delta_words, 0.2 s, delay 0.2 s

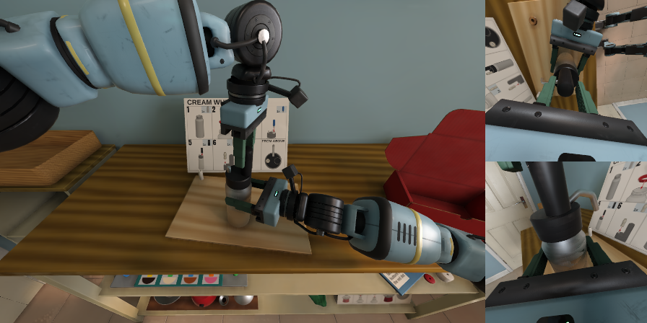R -14 328 293, -89 15 43, 43 0 90, 68. L 4 209 289, -3 100 -1, -41 -2 -91, 39. Base. Head 0 38. Camera 464, 0 62 79, 100 0 0

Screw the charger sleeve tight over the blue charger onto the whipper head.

R down 1 tipaway 0 close 6 L right 0 tipaway 0 close 18
